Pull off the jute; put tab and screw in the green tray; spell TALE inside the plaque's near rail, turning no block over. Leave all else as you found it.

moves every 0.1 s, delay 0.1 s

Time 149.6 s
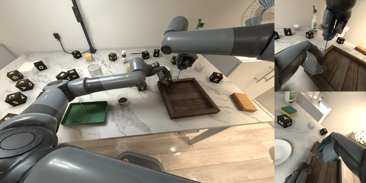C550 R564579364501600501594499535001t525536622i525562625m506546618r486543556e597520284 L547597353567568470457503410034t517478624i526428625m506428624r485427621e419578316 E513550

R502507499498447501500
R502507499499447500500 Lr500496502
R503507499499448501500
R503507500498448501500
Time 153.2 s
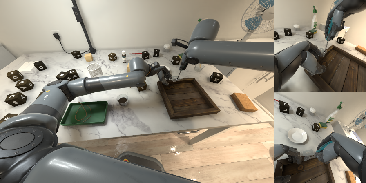C550 R565579364498600500566501575001t524536622i525562626m506546619r486543556e608523274 L546597354567569470457503410034t517478624i526428625m506428624r485428621e419578316 E513550

R499502504500555498500e457490537
R499501504499553498500e458497534
R500501503499544498500e464500527
R501501503499533498500e469496518
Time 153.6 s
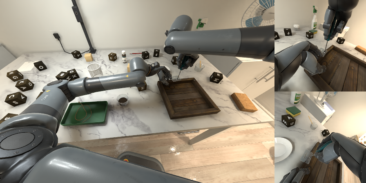C550 R564579364499600500600501510001t524536622i525562626m506546619r486543556e592521287 L547597353567568470457503410034t517478624i526428625m506428624r485428621e419578315 E513550

R501501502500519499500
hold
Rt497512496
Rt496508498i499486495m500503502
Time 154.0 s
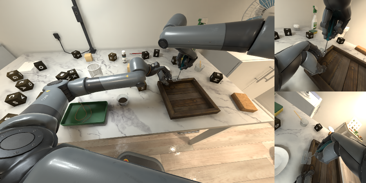C550 R564579365499600500600501493001t524536622i525562626m506546619r486543556e587520290 L546597354567568470457503410034t517478624i526428625m506428624r485428621e419578316 E513550

R501501501499499499500
R499504500499493499500
R498507499500484499500t497509497
R499508499500470499500t497511496i499485494m500502501
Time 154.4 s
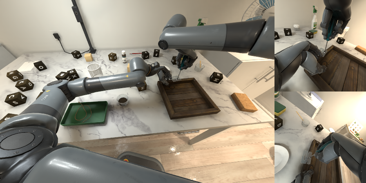C550 R563580364500600500600500504002t524536622i525562626m506546619r486543556e589520289 L547597353567568470457503410034t517478624i526428625m506428624r485428621e419578316 E513550

R501508499499456500500t497514495i498483494m500501501 Lr500495501
R502507499498449501500t497516495
R502507499498448501500m500501501
R502508500498448501500
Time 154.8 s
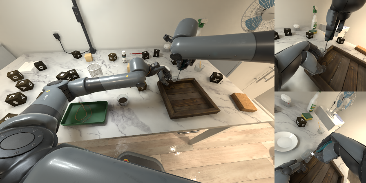C550 R563579364500600500573499568001t525536622i525562626m506546619r486543556e604520277 L546597354567568470457503410034t517478624i526428625m506428624r485427621e419578316 E513550

R502508500498448501500
R503508500498447501500 Lr500496501
R504508500499447501500
R504507501499448501500 Lr500497501
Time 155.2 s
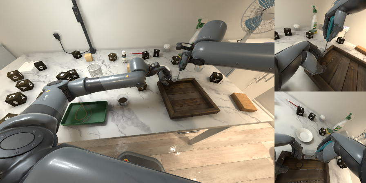C550 R564579363501600500504500600001t525536622i525562626m506546619r486543556e615524264 L546597354567568470457503410034t517478624i526428625m506428624r485427621e419578316 E513550

R504507502499448501500
R504507503499448501500 Lr500497502
R503507504499448501500
R502506504498448501500
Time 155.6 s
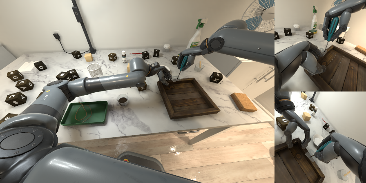C550 R565579364502600500433501575001t525537622i525562626m506546619r486543556e616529265 L546597354567568470457503410034t517478624i526428625m506428624r485427621e419578316 E513550

R501506504498447501500
R501507504499447501500 Lr500497501
R500506504499447501500
R500506504499450501500
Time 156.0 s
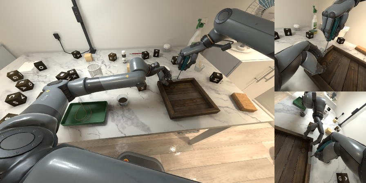C550 R566579364502600500400502506001t525537622i525562626m506546619r486543556e607538281 L546597354567569470457503410034t517478624i526428625m506428624r485428621e419578316 E513550

R499506504499459501500
R498506503499470500500 Lr500497502
R499506502499484500500
R499506502
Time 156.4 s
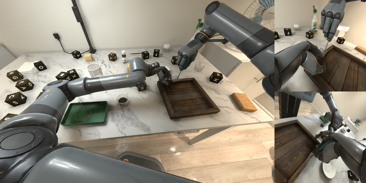C550 R566579365501600500407501462001t525536622i525562626m506546619r486543556e595540291 L546597354567568470457503410034t517478624i526428625m506428624r485428621e419578316 E513550

R499506502499498501500
hold
hold
R502502503499508501500
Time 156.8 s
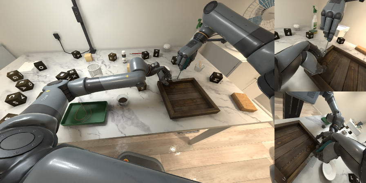C550 R565579365501600500408501461001t525536622i525562626m506545619r486543556e594540292 L546597354567569470457503410034t517478624i526428625m506428624r485428621e419578316 E513550

R504502503499518502500
R503502502500533501500 Lr500496501
R502503500501547500500e544494460 L500511500
R501503499501554500500
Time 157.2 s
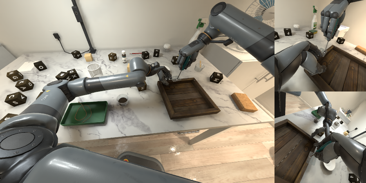C550 R566579365501600499400501507002t524537622i525562626m506546619r486543556e607539281 L546597353567568470457503410034t517478624i526428625m506428624r485428621e419578315 E513550

R500503499500554501500
R499503500500551501500e522482462
R499503500501547501500e513476468
R499503500501546500500
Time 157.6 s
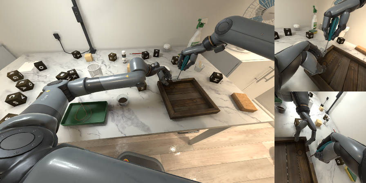C550 R566579364500600499433501574002t524537622i525562626m506546619r486543556e617531266 L546597354567568470457503410034t517478624i526428625m506428624r485428621e419578316 E513550

R499503500501544500500
R499503501500544500500
R499503501500547499500
R498503502500549499500
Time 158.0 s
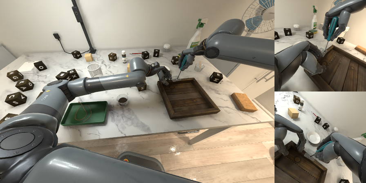C550 R565579363499600498494501600002t524537622i525562626m506546619r486543556e616527263 L546597354567568470457503410034t517478624i526428625m506428624r485428621e419578316 E513550

R498503503501551499500e483492523
R499503503500554498500
R499503503500555498500t498515494i498482493 Lr500496502
R499502504500555498500e464491537
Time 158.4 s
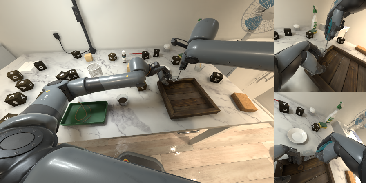C550 R565579364498600499558502581002t524536622i525562626m506546619r486543556e611524271 L546596354567568470457503410034t517478624i526428625m506428624r485427621e419578316 E513550

R500502504500555498500e458490536
R500501504500554498500e458496533
R500501503499545498500e462496525
R501501502499532498500e467490516
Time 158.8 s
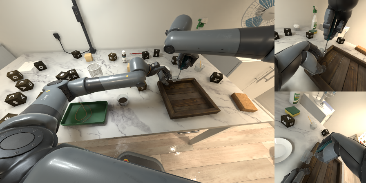C550 R564579364498600500600502508001t524536622i525562626m506546619r486543556e591521288 L547596353567568470457503410034t517478624i526428625m506428624r485428621e419578315 E513550

R501501501500518498500
hold
R502501502t498513495i498484494
Rt498509497i498485495m500502501
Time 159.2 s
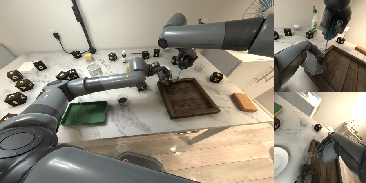C550 R564579365499600500600501492001t524536622i525562626m506546619r486543556e586519290 L546596353567568470457503410034t517478624i526428625m506428624r485428621e419578316 E513550

Rt498513495i498484494m500501500
R499504500499493500500t498509497i499486495m500503501
R498507499499484499500
R499508499500470500500t498510497
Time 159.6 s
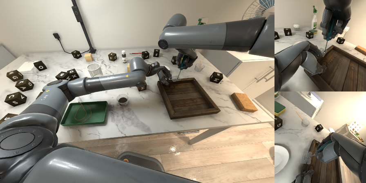C550 R563579364500600500600500504002t525536622i525562626m506546619r486543556e588519289 L546596353567568470457503410034t517478624i526428625m506428624r485428621e419578316 E513550

R501508499499456501500t498513495i498484494m500501501
R502508498498449501500t498515494i498482493
R502507499498448501500 Lr500496501
R502507499498448501500m500501501
